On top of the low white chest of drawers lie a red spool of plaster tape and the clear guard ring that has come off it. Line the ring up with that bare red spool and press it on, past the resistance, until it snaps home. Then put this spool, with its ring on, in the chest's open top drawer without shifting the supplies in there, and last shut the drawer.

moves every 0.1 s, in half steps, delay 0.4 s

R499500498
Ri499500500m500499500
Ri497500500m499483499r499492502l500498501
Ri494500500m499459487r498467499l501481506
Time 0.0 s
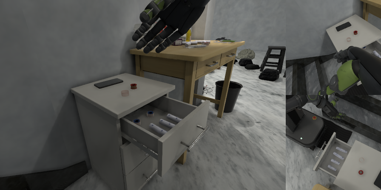C524 R501502331427556460483542589084t516498613i525600610m507602614r489602610l471598591e610449352

Rm499451466r499446480l502457498
Ri495500499m500467462r500454457l503449477
Ri498500500m500486472r501476456l503464464
Ri498500500m501497488r501497471l502486470
Ri499500500m501498494r500501489l500500485
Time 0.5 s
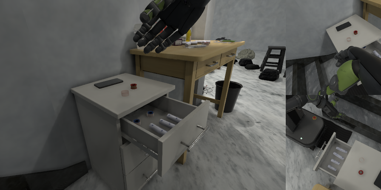C524 R501502331427556460483542589073t516498613i521600610m506574609r487582612l471587595e610449352

Ri499500500m501499495l500501494
R499502498
R499512498r500500499e500514500
R499528498e500530500
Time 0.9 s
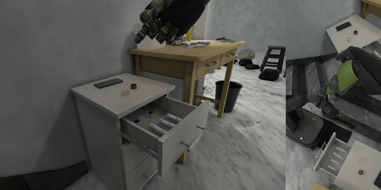C524 R501502331427556460483542589061t516498613i518600609m506550575r488546566l474543562e610449352

R498542499e500542500
R498552499e498546501
R499556498e496548501
R499552498e498546501
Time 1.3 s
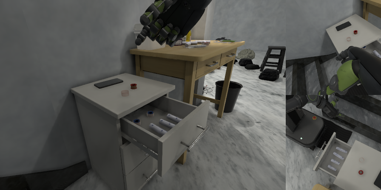C524 R501504331427556460483542589061t516498613i517600609m507550571r488546564l474544558e610449352

R500548500e500546500
R500544500e500546500
R499542498e500544500
R499542498e500544500
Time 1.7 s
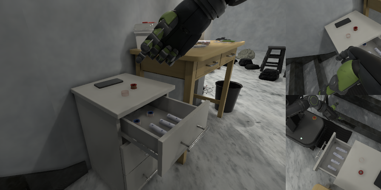C524 R501514331427556460483542589061t516498613i517600609m507549571r488546564l474544558e609458352

R499542498e500544500
R500542500e500544500
R499540498e500542500
R498538499e500542500
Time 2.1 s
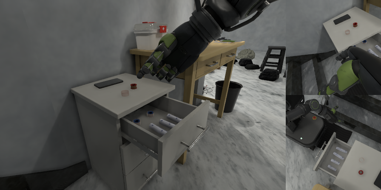C524 R501523331427556460483542589061t516498613i517600609m507549571r488546564l474544558e609468352

R498532499e503542497
R499522498e503534497
hold
hold
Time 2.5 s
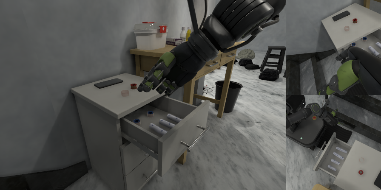C524 R501532331427556460483542589061t516498613i517600609m507549571r488546564l474544558e609476352

hold
hold
hold
R496504522505498505500t500502500i500498501
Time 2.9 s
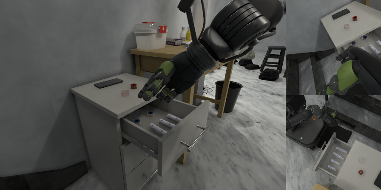C524 R501535331427556460483542589061t516498613i517600609m507549571r488546564l474544558e610483352

R493510550511496511500t500508500i500493502
R489514580517494516500t500512500i499490503
R485516595520492519500t500511500i499490502
R483518604522492519500t500511500i500492502
R484520606523492516500t500511500i500492502
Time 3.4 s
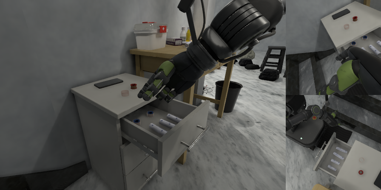C524 R501536332427556461482540590060t516498613i517600609m507549571r488546564l474544558e610483352

R486522606524494512500i500493501
R484522606523494508500t500502499i500498500
R484522606521494502500t501511498i501491500m500500498r500500498l500500498
R482522609520496497500t500499500i500499500m500501500r501500500l500500499
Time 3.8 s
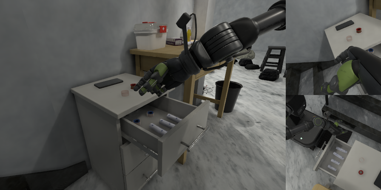C524 R498539350422551463473526593042t516511614i516589612m507549571r488546564l474544558e615491357

R483524604520498490500t500500501i500501500r500500501
R481526605519498485500r500500501l500500501
R482526598517500479500t500499500
R482522592516502475500
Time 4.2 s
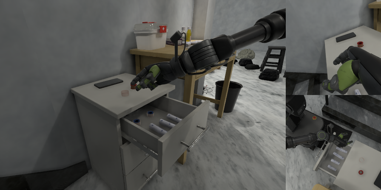C524 R495544372421552467467510594031t516519613i517582613m507550570r488546563l474544558e614496360

R484518583517504470500
R486512577514504469500t500509499i500496501r500500499l500500499
R486506562513504472500t499500500i500503500r500501500l500501500e366494429
R486504545509504479500t500499500i499500500r500500501e404518454
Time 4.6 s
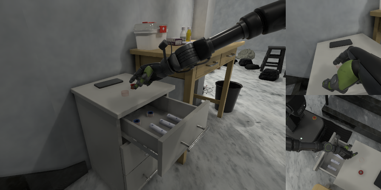C524 R492550393428563472465502594032t516519614i517583613m507550570r488546564l474544558e601490358

R491504529506504486500t500499500i500499500r500500501e441522475
R493502512t500498500e471512485
Rl500499500e493504496
R499496498t500498500
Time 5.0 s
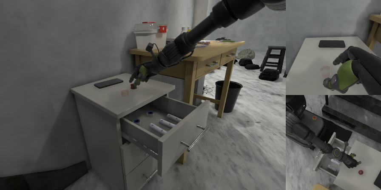C524 R490554408442579479466500594027t516523613i517582613m507550570r488546563l474544558e573483344

hold
hold
hold
R499496496
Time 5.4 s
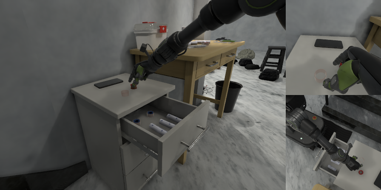C524 R488555412447583482468500595030t516520613i517581613m507550570r488546564l474544558e565486341

hold
hold
R501496498
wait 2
R482508495
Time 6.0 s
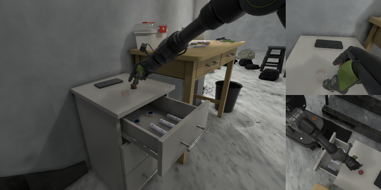C524 R488555412447583482468500595031t516519613i517581613m507550570r488546564l474544558e565485341

R464520491
R458532489
R466538491
R482540495
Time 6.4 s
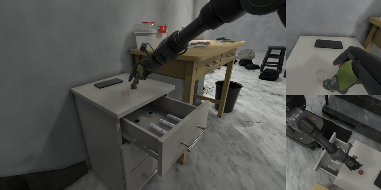C524 R488555412447583482468500595031t516519613i517581613m507550570r488546564l474544558e565485341

R493534496
R499520498
hold
hold
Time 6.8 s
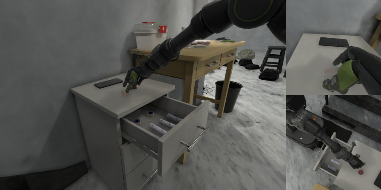C524 R481562410447583482468500595031t516519613i517581613m507550570r488546564l474544558e560491341

Rt500502500i500501500
Rt500505500i500496500
Ri500494500
Rt500504500i500499500
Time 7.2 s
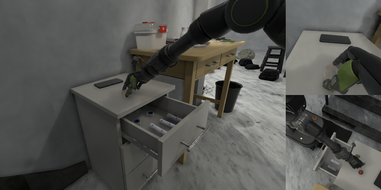C524 R481566410447583482468500595031t516519613i517581613m507550570r488546564l474544558e560493343

Rt500503500i500501500
Ri500501500
hold
Ri500501500
Ri500501500
hold
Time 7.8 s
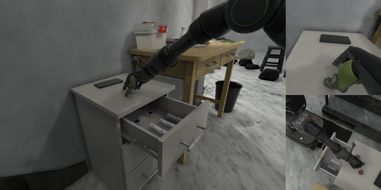C524 R481566410447583482468500595024t516524613i517579613m507550571r488546564l474544558e560493343

hold
Rt501503499r500500499
Rt501513497i500491500m500499498r500500498l500501498
Rt500500501i499500500m500499500r500500499l500501500
Rt500498501i500502500
Rt501509498i501491500m500500499r500500499l501500500
Rt503523492i503478498m500500497r500500498l500500498
Rt503525491i503477497l501500498
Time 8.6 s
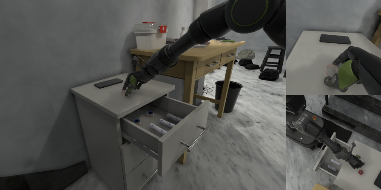C524 R481566410447583482468500595020t517528612i517579613m507550570r488546563l474544558e560493343

Rt502521493i502481498m500500497r500500498l500500498
Rt501515496i501488499m500500497r500500498l501500498
Rt501510498i500494500r500500498
Rt501508499i500496500m500500497r500500498l500500498
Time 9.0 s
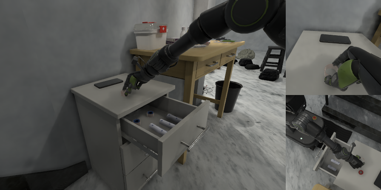C524 R481566410447583482468500595018t517529613i517577613m507550569r488546562l474544557e560493343

R502488501t502506499i500499500r500500498
R508470506500502500500t502506499i500499500m500500499r500501499
R519452517501504502500t502505499i500499500m500500501
R535442528499504504500t501504499m500500503r500500501l500500501
